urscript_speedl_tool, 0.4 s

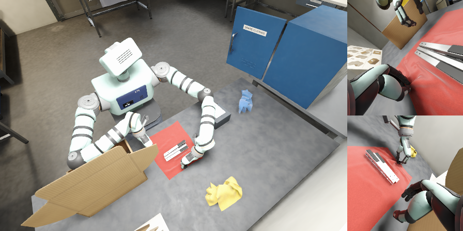R -196 850 438, -8 99 10, 60 13 -79, 34, tips 13 16 104, 18 63 105, 3 63 105. L 3 914 358, -3 100 -1, 84 3 54, 0, tips 14 -39 101, 17 -49 104, 3 -47 102. Base. Camera 925, -6 79 61, 100 7 0

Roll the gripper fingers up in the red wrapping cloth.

speedl(in_tool([0.000, 0.000, 0.000, 0.00, 0.00, 0.00]), a=5) # right
rq_move(147) # right
set_thumb([0.000, 0.000, 0.000]) # right
set_index([0.000, 0.000, 0.000]) # right
set_middle([0.000, 0.000, 0.000]) # right
speedl(in_tool([0.000, 0.000, 0.000, 0.00, 0.00, 0.00]), a=5) # left
rq_move(255) # left
set_thumb([-0.001, -0.004, -0.003]) # left
set_index([-0.001, 0.009, -0.004]) # left
set_middle([0.002, 0.006, -0.001]) # left
set_base([0.000, 0.000, 0.000])
